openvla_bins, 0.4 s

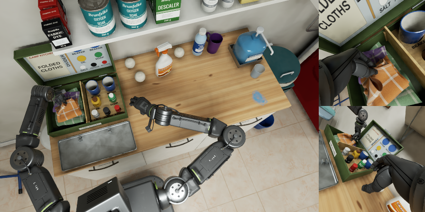R -110 13 1076, -28 14 95, -73 -67 -12, 53, tips 13 7 105, 18 72 105, 3 72 105, -10 73 102, -23 72 93. L -509 -23 1179, 23 61 76, 35 67 -65, 0, tips 14 -34 105, 19 -44 106, 7 -42 107, -11 -38 102, -23 -39 92. Base. Camera 2077, 1 -37 -93

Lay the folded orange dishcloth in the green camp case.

128 128 128 128 128 128 168 128 128 128 128 128 128 128 128 128 128 128 128 128 128 128 126 123 133 132 128 128 0 128 128 128 128 128 128 128 128 128 128 128 128 128 128 128 128 128 128
